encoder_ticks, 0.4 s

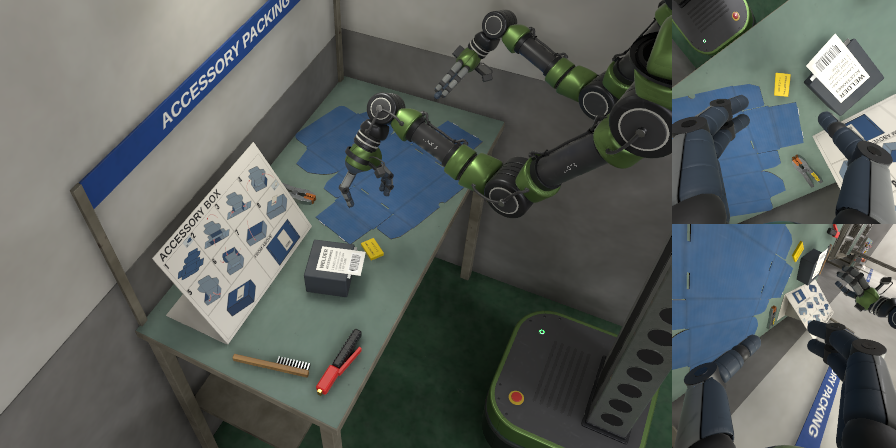R joints 19 12 93 24 -82 -106, 615 -230 1053, 34 82 -47, -34 57 75, 51, tips 0 -35 145, 12 34 147, -12 34 147. L joints -11 28 76 -39 -92 -124, 636 188 1029, -13 9 -99, 59 81 0, 77, tips 0 48 146, 12 -46 147, -12 -46 147. Torso joints 776. Base. Camera 114 1199 2259, 34 -55 -76, -88 -47 -5
2267,2189,3101,2322,1115,837,51,0,-35,145,12,34,147,-12,34,147,1917,2366,2915,1599,1004,641,77,0,48,146,12,-46,147,-12,-46,147,776,0,0,2048

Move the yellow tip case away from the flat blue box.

2267,2189,3103,2322,1114,838,52,0,-36,146,12,34,147,-12,34,147,1917,2367,2915,1599,1004,640,77,0,48,146,12,-47,147,-12,-47,147,733,0,0,2048
